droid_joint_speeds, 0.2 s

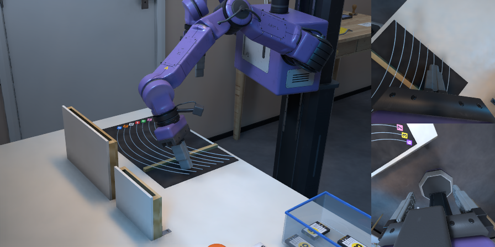R joints 152 12 53 115 -13 -72 86, 358 -9 138, 0 0 -100, 0 -100 0, 94. L joints 120 -10 -32 73 36 -81 -39, 535 407 20, -30 28 -91, 68 73 0, 0. Torso joints 587. Camera 899 1374 613, -32 -85 -42, -94 34 2

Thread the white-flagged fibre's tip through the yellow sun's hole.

[0.00, 0.00, 0.00, 0.01, 0.00, 0.00, 0.00, 0.00, 0.18, -0.01, 0.00, 0.03, 0.01, -0.17, 0.03, 1.00, 0.000]
